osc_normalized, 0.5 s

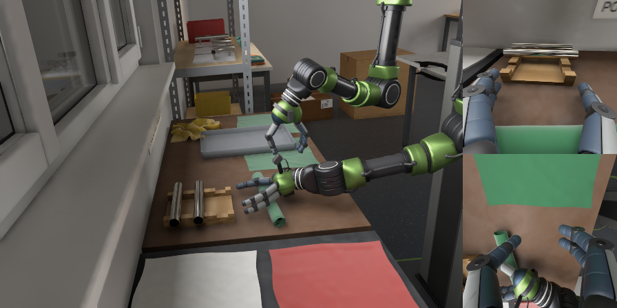R 461 -35 887, 0 0 -100, -100 -9 0, 60, tips 0 -39 145, 12 38 147, -12 38 147. L 612 133 831, 97 8 -22, 6 -99 -9, 126, tips 0 72 146, 12 -71 147, -12 -71 147. Base. Camera 669 1107 1370, -3 -92 -39, -100 6 -7

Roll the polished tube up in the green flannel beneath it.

[0.000, 0.000, 0.000, 0.000, 0.000, 0.000, 0.04, 0.000, 0.000, 0.000, 0.000, 0.000, 0.000, 0.000, 0.000, 0.000, -0.010, 0.017, 0.138, -0.007, 0.018, 0.000, -0.31, 0.000, -0.116, 0.000, 0.000, 0.108, 0.000, 0.000, 0.106, -0.001, 0.000, 0.000, 0.000]
